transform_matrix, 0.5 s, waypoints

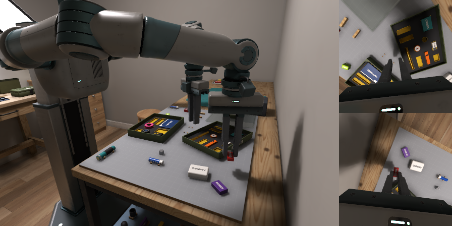R 775 -120 896, 0 0 -100, -96 -26 0, 16. L 597 79 890, 0 0 -100, 81 -59 0, 24. Base. Camera 838 -605 1180, -43 84 -34, 89 45 -4
right matrix: 0.264 -0.964 0.002 0.775 -0.964 -0.264 -0.003 -0.120 0.004 -0.001 -1.000 0.896; gripper: 0.016
left matrix: 0.587 0.810 0.005 0.597 0.810 -0.587 -0.001 0.079 0.002 0.004 -1.000 0.890; gripper: 0.024
base: 0.000 0.000 0.000

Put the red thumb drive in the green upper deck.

right matrix: -0.114 -0.993 0.003 0.703 -0.993 0.114 -0.004 -0.050 0.003 -0.003 -1.000 0.896; gripper: 0.000
left matrix: 0.916 0.401 -0.006 0.465 0.401 -0.916 0.004 0.244 -0.004 -0.006 -1.000 0.891
